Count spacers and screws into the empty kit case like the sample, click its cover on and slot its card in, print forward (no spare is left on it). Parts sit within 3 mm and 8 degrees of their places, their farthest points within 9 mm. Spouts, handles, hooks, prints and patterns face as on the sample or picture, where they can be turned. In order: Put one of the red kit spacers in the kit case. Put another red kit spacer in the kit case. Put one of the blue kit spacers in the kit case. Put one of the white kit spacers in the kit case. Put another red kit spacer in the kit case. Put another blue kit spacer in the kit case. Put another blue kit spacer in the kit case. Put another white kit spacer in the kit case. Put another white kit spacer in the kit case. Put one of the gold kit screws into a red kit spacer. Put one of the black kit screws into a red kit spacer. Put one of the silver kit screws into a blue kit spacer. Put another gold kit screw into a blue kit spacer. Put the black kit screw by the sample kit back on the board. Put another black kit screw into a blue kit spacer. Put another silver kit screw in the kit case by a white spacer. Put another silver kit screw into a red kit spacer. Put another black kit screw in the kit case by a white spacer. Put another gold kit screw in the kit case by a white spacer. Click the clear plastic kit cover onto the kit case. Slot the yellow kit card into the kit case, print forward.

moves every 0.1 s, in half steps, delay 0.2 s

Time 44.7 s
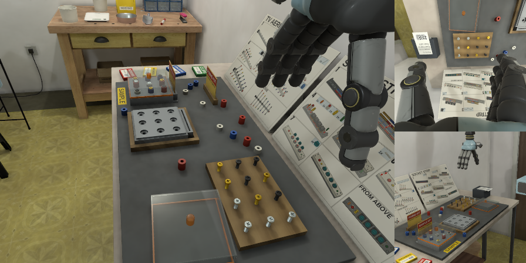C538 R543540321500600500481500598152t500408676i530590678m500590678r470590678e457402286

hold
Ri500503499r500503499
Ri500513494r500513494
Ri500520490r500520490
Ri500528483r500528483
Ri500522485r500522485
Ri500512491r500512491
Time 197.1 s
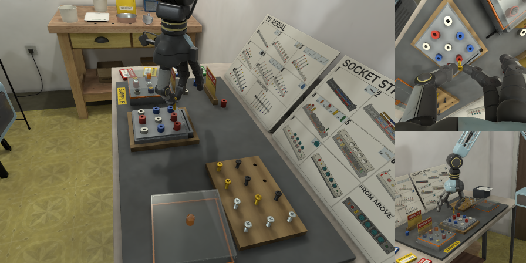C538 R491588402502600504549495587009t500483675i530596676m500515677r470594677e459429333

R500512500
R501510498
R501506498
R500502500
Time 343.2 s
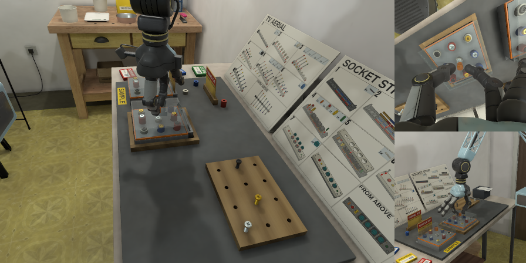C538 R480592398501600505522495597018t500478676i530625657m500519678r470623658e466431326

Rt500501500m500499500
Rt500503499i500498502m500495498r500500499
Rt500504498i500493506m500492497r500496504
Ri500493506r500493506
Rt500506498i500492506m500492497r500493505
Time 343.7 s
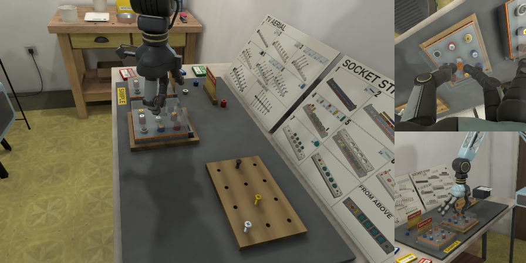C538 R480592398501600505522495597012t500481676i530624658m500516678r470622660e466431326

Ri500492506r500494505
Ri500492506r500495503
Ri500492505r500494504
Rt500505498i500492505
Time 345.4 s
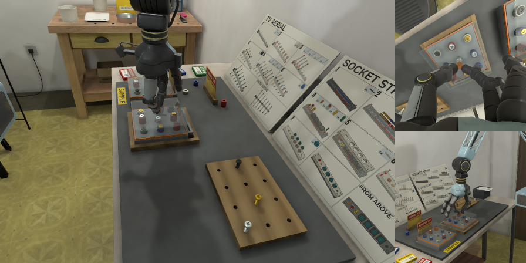C538 R480591398501600505522495597005t500484675i530600673m500512677r470600674e465430326

hold
R500498500t500502499m500498499
Rt500499500m500500499
R500496500m500501500
R500494500t500498500m500502500
R500484500t500498500i500502499m500503500r500502499
R503474502500502500500t500494501i500512493m500507501r500513492
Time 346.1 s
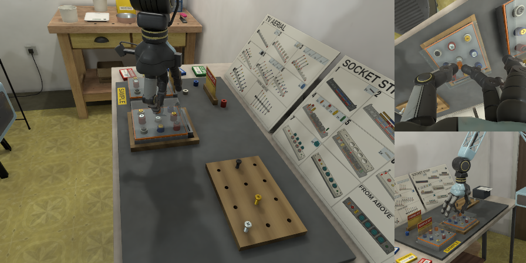C538 R480591399501600505522495597006t500483675i530600673m500512676r470600674e465430325

R513464517500510500500t500492501i500518489m500509501r500516490
R526460536500520500500i500518488m500508501r500516489
R536470550499528502500i500513491r500513490
R542480559499534502500i500508494r500509493
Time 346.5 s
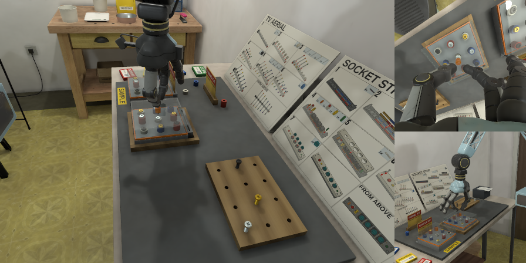C538 R482584401501600505527495596019t500477676i530613666m500520677r470612667e463428324

R545490563500536500500r500506495
R545492563499536497500i500502498r500503497
R543496562500536500500
R545498563500534500500
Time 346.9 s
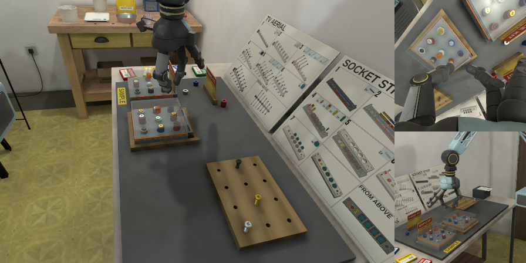C538 R491580414502600504551495586025t500475676i530624658m500523678r470623658e465433332

R546500561501534498500i500502498r500501499
R545498563501536498500i500503497e513534542
R545498563501536498500
R548502562501534498500
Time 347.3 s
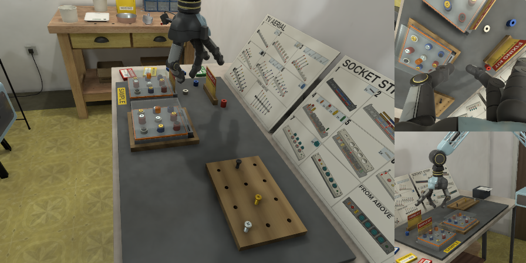C538 R501580428503600503572496569025t500475676i530622659m500523678r470624657e468440342

R543502562501534498500
R542500556501532498500
R537500549501528498500
R531502543501524498500
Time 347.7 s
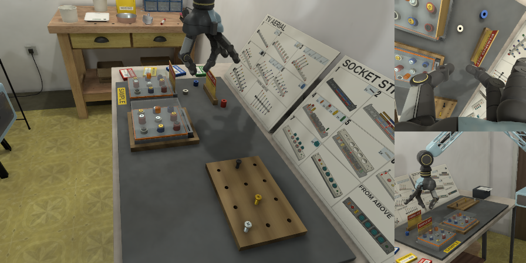C538 R511580442504600502588496547025t500475676i530622659m500523678r470624657e470449352

R526502536501518498500
R522502531501514498500
R519502523500510500500
R513504517
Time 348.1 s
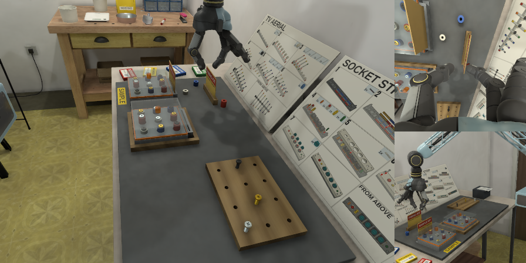C538 R517580451504600501595496532025t500475676i530622659m500523678r470624657e471455359

R509504512
R503502506501500498500
R501500503
hold
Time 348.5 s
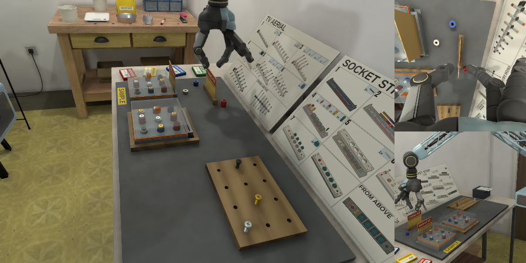C538 R520581454504600501596496529025t500475676i530622659m500523678r470624657e472459361

hold
R494508506
R490518513
R490530513
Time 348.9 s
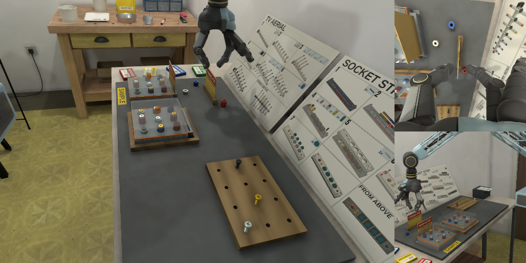C538 R520581455505600501596495529025t500475676i530622659m500523678r470624657e472459362

R495532509
R498530503
R500522500t500502500i500503497m500499500
R498514499t500505500m500496500
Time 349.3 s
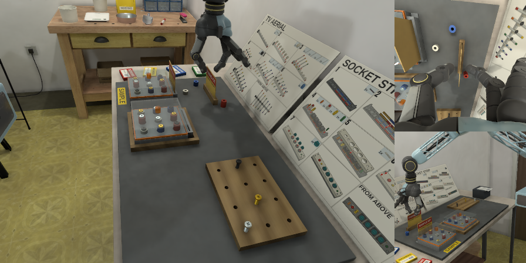C538 R518588457505600501596495529025t500475676i530622659m500523678r470624657e472463365

R498508499
R500504500t500505500i500503497m500496500
R501502498t500505500m500496500
Rt500505500m500496500
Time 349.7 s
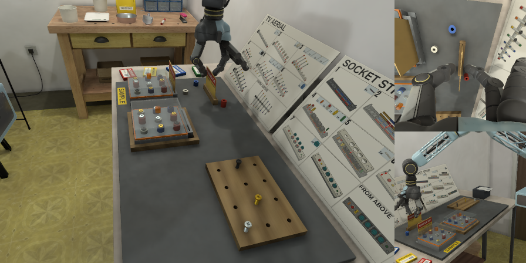C538 R518590457505600501596495529017t500479676i530621660m500519678r470624657e472463365

Rt500505500m500496500
Rt500505500m500496500
Rt500505500m500496500
Rt500505500m500496500
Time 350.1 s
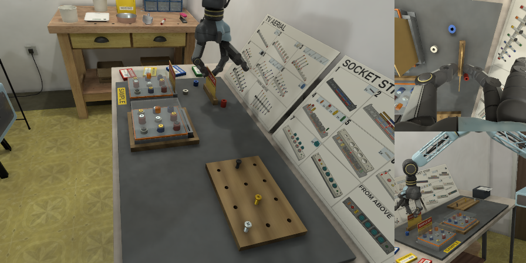C538 R518591457505600501596495529007t500484676i530621660m500515678r470624657e472463365

Rt500505500m500496500
Rt500504500m500496500
Rt500501500m500499500
R500500500t500503498i500503498m500495497r500498502
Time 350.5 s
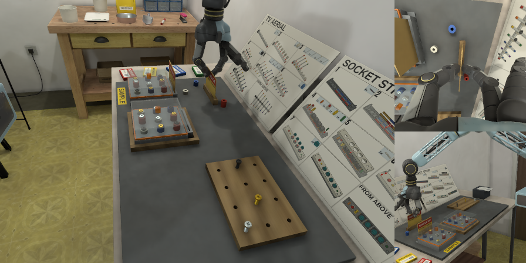C538 R518590457505600501596495529000t500489676i530621660m500512678r470624657e472463365

Rt500505497i500499501m500490495r500496504
Rt500507497i500494505m500488495r500493506
Ri500492506m500490496r500492506
R500496500i500491507m500490496r500492506
R500486500i500493505r500492506
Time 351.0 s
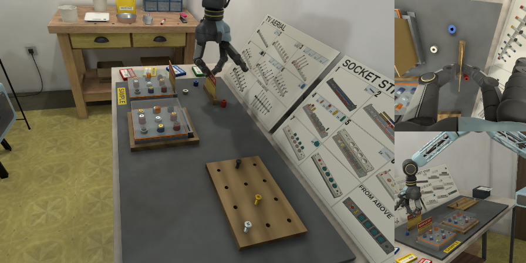C538 R518591457505600501596495529000t500490675i530619662m500510677r470619661e472463365

R498472496i500492505r500492505
R492456482i500494504r500492505
R485448462498502499500i500494504r500492505
R476460433496502500500i500494503r500492505e485440454
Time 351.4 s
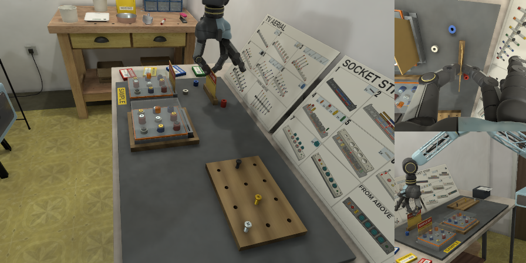C538 R518587456505600501596495529000t500490676i530608670m500510677r470609668e471459363

R468480410494500499500t500506497i500496502r500492505e484438447
R464494401494500499500r500491504e476440449
R460496401493500500500i500496502r500494503
R463498403493500500500
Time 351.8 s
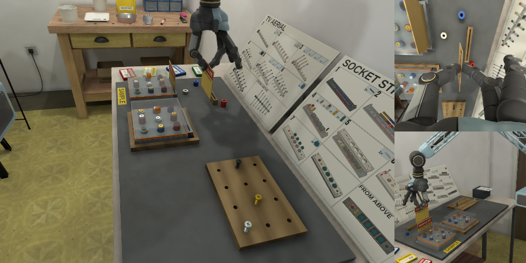C538 R512580441506600499596495528000t500490675i530602673m500511677r470600674e466446352

R466500407494502499500
R469500418494502499500
R474500430493500500500i500498501r500499500
R479504444
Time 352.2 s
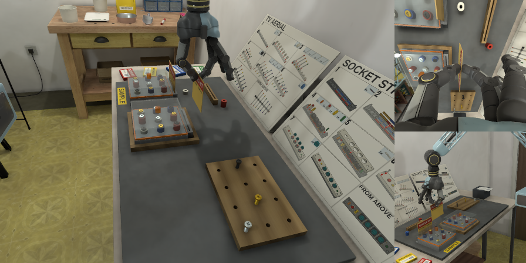C538 R505580420507600495596494528000t500490675i530599675m500510677r470596676e459435343

R484504456496500500500
R488502468
R491502476
R496504484
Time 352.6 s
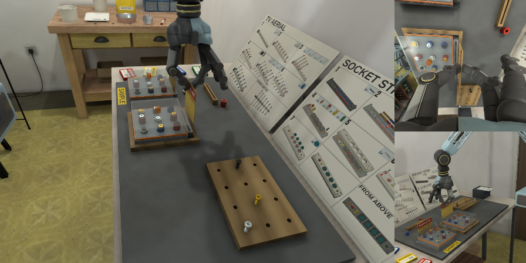C538 R500580408508599492596495528000t500490675i530597676m500510677r470595676e456431339

R498502492
R498502496
hold
R500500500
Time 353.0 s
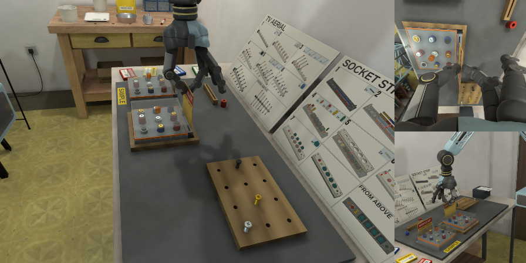C538 R499581405508599492596495528000t500490675i530597676m500510677r470595676e456430339

hold
hold
hold
R503500502
R510502503500502500500
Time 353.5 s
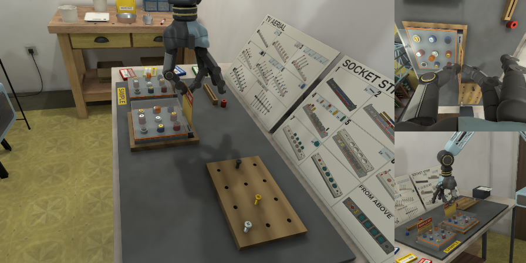C538 R499581405508599492596495528000t500490675i530597676m500510677r470595676e456431339

R513502505
R513502505
R507504504
R502506501
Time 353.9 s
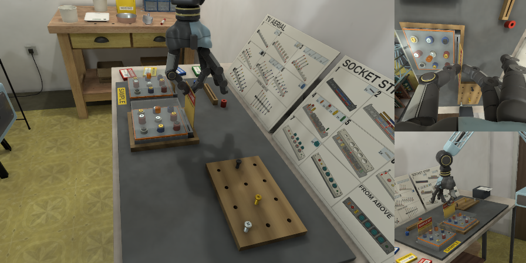C538 R502581407507599492596495527000t500490675i530597676m500510677r470595676e457432340

R500506500
R500506500
R500506500502500501500
R500506500504500500500
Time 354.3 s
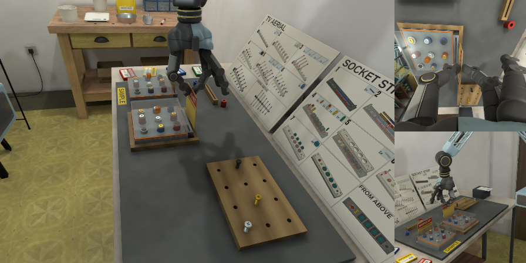C538 R502583407507599491596495527000t500490675i530597676m500510677r470595676e458433340

R497504498507500500500
R495504497511500497500
R495502497510500494500
R495502493507500495500
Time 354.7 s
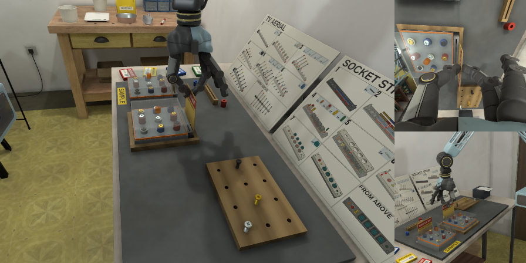C538 R501584407508600497596493527000t500490675i530597676m500510677r470595676e458432339

R497504489509498496500
R497508485512498495500
R497510489510500494500
R494510494506500494500
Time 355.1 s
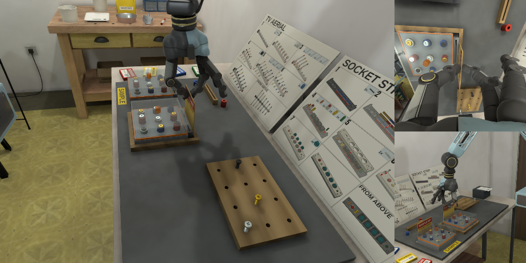C538 R501585405512599504595488527000t500490675i530597676m500510677r470595676e456429336

hold
hold
hold
hold
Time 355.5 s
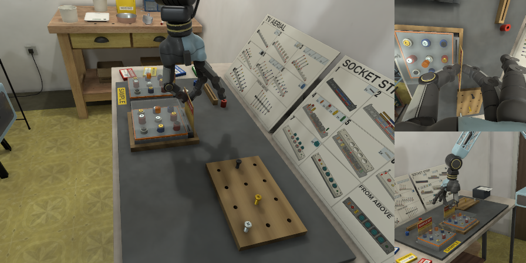C538 R500587404514599506595484527000t500490675i530597676m500510677r470595676e454429336

R497492501498500499500
R497484501496500500500
R496482502492502498500
R496488502489502496500
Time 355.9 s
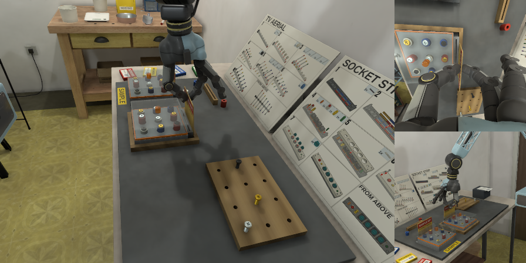C538 R500585404515599505595485527000t500490675i530597676m500510677r470595676e453428336

R495492504490502497500
R496496502492502498500
R498498499494500499500
hold
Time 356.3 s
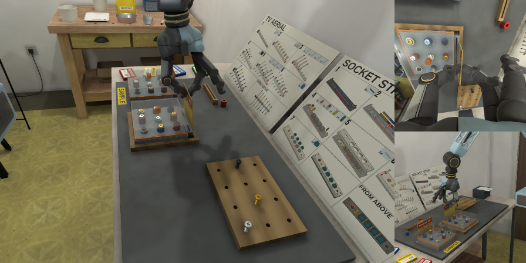C538 R499583405517599498595484526000t500490675i530597676m500510677r470595676e450428340

R500498500498500499500
hold
hold
hold
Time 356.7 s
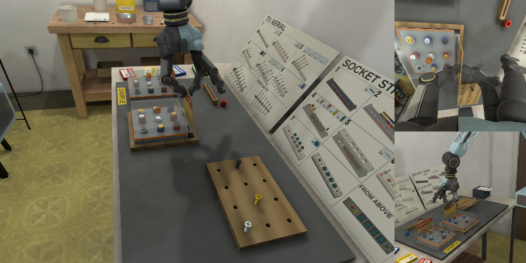C538 R499583405517598496595484527000t500490675i530597676m500510677r470595676e450428340

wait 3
R495500504
R491502508
R489506512
R490508510
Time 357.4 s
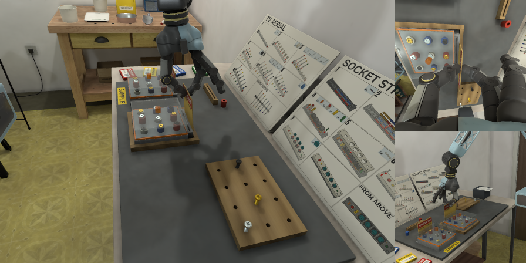C538 R498583405517598496595484527000t500490675i530597676m500510677r470595676e449428341

R494508506
R497508501
R500508500
R500510500
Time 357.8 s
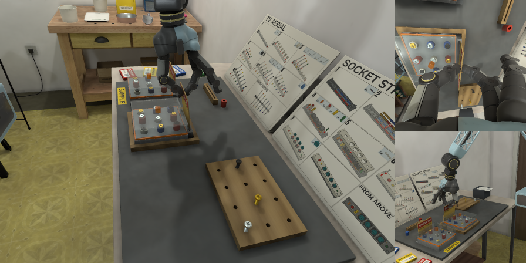C538 R497584407518598496595484527000t500490675i530597676m500511677r470595676e449429343

R500512500502500501500
R500512500503498502500
R501510498507498504500
R504510500508500507500
